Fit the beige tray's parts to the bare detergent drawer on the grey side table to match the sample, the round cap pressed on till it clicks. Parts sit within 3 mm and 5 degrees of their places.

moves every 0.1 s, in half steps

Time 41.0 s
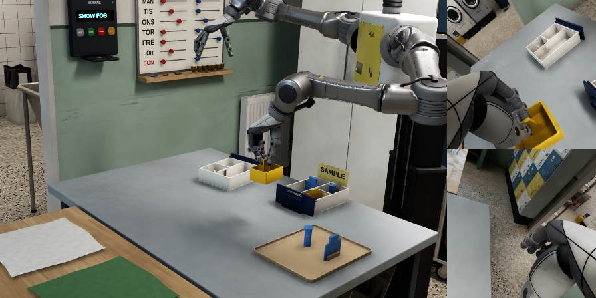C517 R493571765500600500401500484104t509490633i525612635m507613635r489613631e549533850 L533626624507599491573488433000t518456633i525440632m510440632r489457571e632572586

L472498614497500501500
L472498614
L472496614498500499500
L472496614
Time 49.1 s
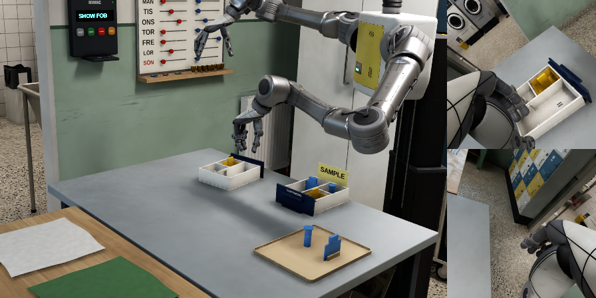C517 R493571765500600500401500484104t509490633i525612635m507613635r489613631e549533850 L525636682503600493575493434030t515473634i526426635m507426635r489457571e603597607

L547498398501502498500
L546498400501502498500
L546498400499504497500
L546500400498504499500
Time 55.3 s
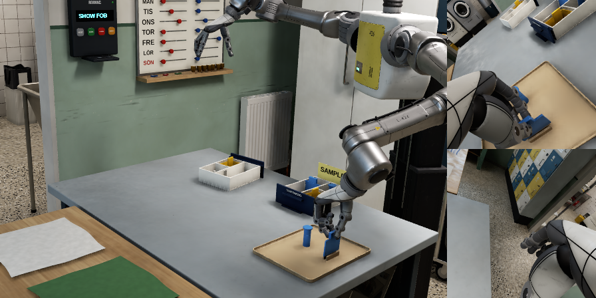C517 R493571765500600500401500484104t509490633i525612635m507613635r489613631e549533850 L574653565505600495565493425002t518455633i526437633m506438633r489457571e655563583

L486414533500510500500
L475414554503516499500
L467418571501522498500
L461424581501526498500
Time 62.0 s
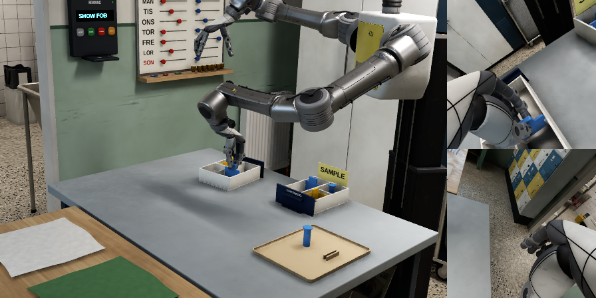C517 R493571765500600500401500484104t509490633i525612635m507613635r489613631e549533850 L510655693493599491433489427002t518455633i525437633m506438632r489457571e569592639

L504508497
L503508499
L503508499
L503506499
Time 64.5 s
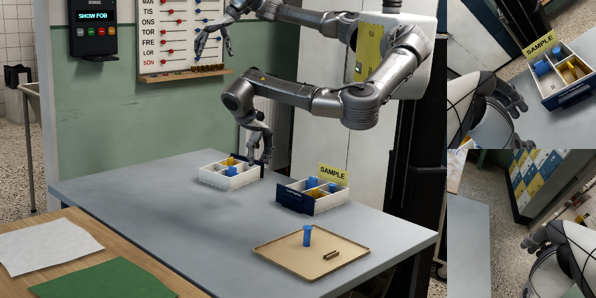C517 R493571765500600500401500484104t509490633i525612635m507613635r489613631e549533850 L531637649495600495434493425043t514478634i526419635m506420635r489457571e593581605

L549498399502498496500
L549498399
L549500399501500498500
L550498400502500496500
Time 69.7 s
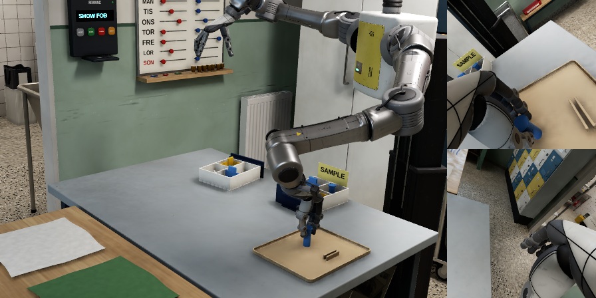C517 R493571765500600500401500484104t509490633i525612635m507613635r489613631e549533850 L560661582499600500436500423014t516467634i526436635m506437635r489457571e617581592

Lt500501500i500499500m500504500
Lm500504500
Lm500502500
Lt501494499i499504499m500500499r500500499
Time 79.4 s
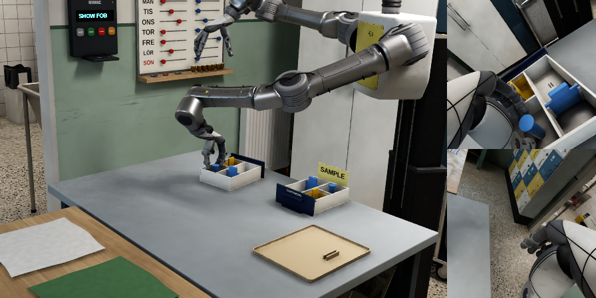C517 R493571766500600500401500484104t509490633i525612635m507613635r489613631e549533850 L495658703502600500436501423039t514477634i526422635m507423635r489455567e557585666

L504430493t498511500i500490500m500489500r500501504
L497416487t498511500i500490500m500489500
L490410479t499509500i500491500m500490500
L481408470t499505500e481442497
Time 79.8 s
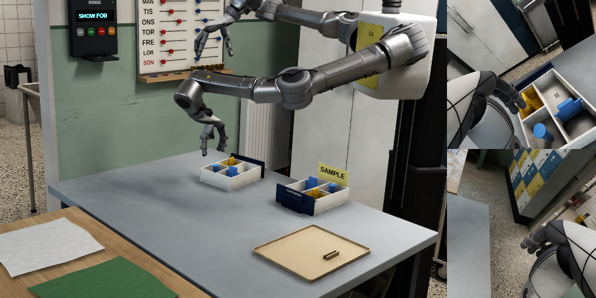C517 R493571765500600500401500484104t509490633i525612635m507613635r489613631e549533850 L494642700501600500436501423065t512490634i526409635m507409635r489456571e556580658

L479410467500500500500e480436504
L476418463499500502500
L478430464
L480458465
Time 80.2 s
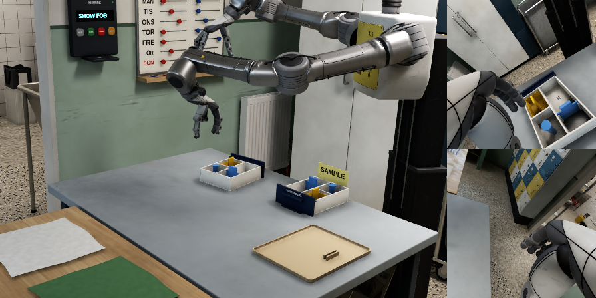C517 R493571765500600500401500484104t509490633i525612635m507613635r489613631e549533850 L488626693501600500436500423069t512492634i526407635m507406635r489456571e553568658

L483482471501500503500
L491500482
L499502488
hold
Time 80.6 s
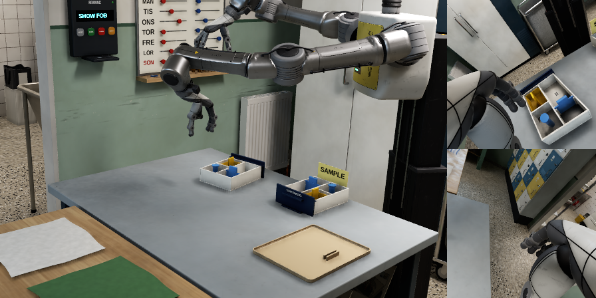C517 R493571766500600500401500484104t509490633i525612635m507613635r489613631e549533850 L484624689500600501436500423069t512492634i526407635m507406635r489456571e551563664

L508498497
hold
hold
hold
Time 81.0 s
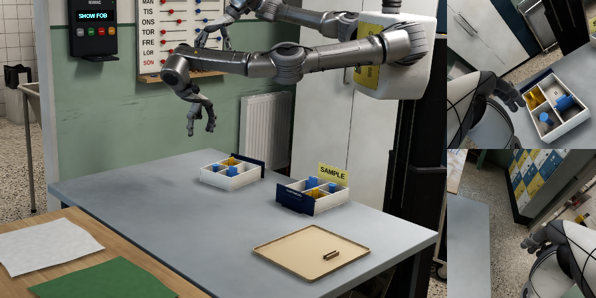C517 R493571766500600500401500484104t509490633i525612635m507613635r489613631e549533850 L484624689500600500436500423069t512492634i526407635m507406635r489456571e551563665

hold
hold
hold
hold
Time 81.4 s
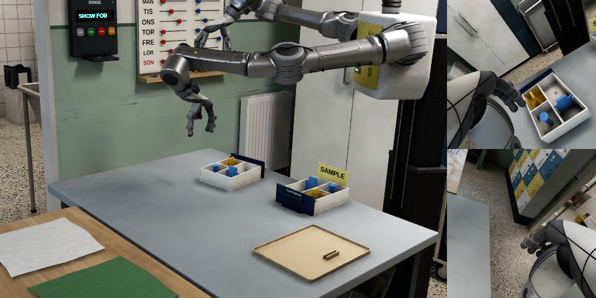C517 R493571766500600500401500484104t509490633i525612635m507613635r489613631e549533850 L484624689500600500436500423069t512492634i526407635m507406635r489456571e551563665

hold
hold
hold
hold
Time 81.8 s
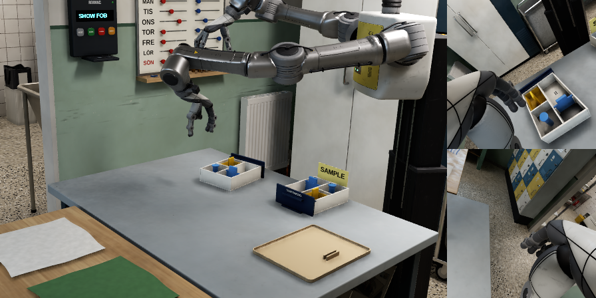C517 R493571766500600500401500484104t509490633i525612635m507613635r489613631e549533850 L484624689500600500436500423069t512492634i526407635m507406635r489456571e551563665

done
